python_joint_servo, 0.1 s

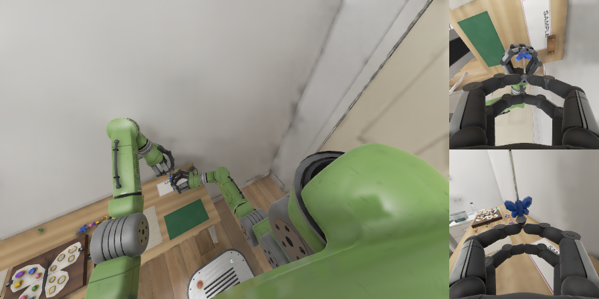R joints 3 -5 25 59 113 -82 21, 549 11 112, 40 91 -8, 90 -41 -16, 3, tips 18 -11 131, 18 7 131, -18 6 130, -18 -6 130. L joints -16 14 64 36 83 -151 -111, 545 -14 235, -10 -29 -95, 95 -31 0, 9, tips 18 12 131, 18 -13 131, -18 -6 131, -18 6 131. Torso joints 778. Base. Camera 101 -39 801, 56 -32 -76, -50 -87 0
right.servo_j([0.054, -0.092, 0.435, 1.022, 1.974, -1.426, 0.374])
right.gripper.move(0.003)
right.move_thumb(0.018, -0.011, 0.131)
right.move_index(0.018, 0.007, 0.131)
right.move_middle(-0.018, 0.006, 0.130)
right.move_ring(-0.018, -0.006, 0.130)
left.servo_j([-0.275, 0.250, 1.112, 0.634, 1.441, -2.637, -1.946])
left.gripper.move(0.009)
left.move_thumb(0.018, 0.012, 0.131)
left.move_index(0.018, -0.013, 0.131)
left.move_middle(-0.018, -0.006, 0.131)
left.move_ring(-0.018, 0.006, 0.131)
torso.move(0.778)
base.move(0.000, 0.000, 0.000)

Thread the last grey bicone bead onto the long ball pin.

right.servo_j([0.054, -0.089, 0.432, 1.018, 1.975, -1.426, 0.370])
right.gripper.move(0.000)
right.move_thumb(0.018, -0.003, 0.126)
right.move_index(0.018, -0.007, 0.121)
right.move_middle(-0.018, -0.005, 0.123)
right.move_ring(-0.018, 0.006, 0.123)
left.servo_j([-0.280, 0.248, 1.108, 0.631, 1.416, -2.608, -1.969])
left.gripper.move(0.000)
left.move_thumb(0.019, 0.005, 0.127)
left.move_index(0.019, 0.002, 0.121)
left.move_middle(-0.018, 0.007, 0.123)
left.move_ring(-0.018, -0.007, 0.123)
torso.move(0.779)
